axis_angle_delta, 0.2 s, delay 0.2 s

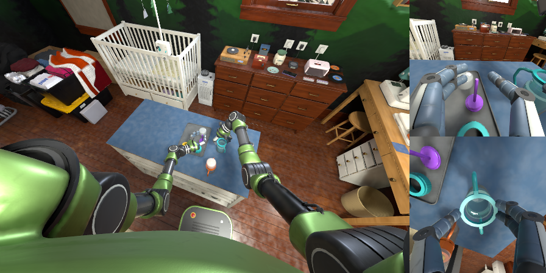R 602 -8 120, 0 -1 -100, 46 -89 1, 60, tips 0 -38 145, 12 38 147, -12 39 147. L 630 145 122, 94 -29 -17, -30 -95 0, 36, tips 0 27 145, 12 -26 147, -12 -26 147. Base. Camera 103 14 944, 53 10 -84, 19 -98 0

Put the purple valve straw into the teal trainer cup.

right position: 0.0 0.0 -0.1; rotation: 0.31 -0.95 0.06 0.1; gripper: 4.5; thumb: 0.0 1.0 -0.1; index: 0.0 -1.0 -0.1; middle: 0.0 -1.0 -0.1
left position: 0.5 -0.1 -0.5; rotation: 0.40 0.68 -0.62 0.1; gripper: 2.7; thumb: 0.0 -0.5 0.0; index: 0.0 0.5 0.0; middle: 0.0 0.6 0.0
base: 0.0 0.0 0.0
